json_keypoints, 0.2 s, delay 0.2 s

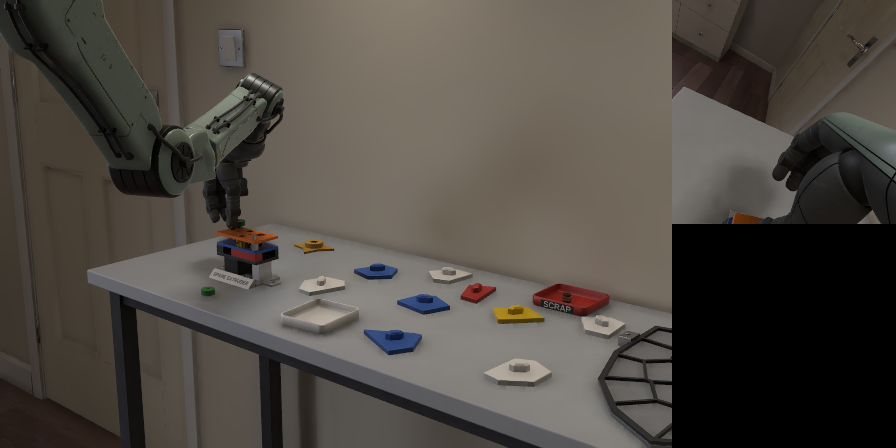R 653 349 104, 0 0 -100, 29 96 0, 45, tips 25 20 149, 31 84 150, 8 84 150, -14 48 79. Camera -400 -961 499, 70 68 -24, 69 -72 -1
{"arm": {"points": [653.5, 349.1, 224.5, 643.8, 317.8, 104.6, 662.5, 379.7, 104.3], "thumb": [24.5, 20.0, 149.5], "index": [30.7, 84.0, 150.0], "middle": [8.2, 83.5, 149.6], "ring": [-13.7, 48.1, 79.5]}}

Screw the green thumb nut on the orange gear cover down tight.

{"arm": {"points": [672.4, 353.5, 224.9, 666.1, 331.3, 104.8, 679.5, 376.0, 105.0], "thumb": [16.8, 38.0, 146.6], "index": [30.7, 83.8, 149.9], "middle": [8.2, 83.4, 149.6], "ring": [-13.9, 48.1, 78.7]}}
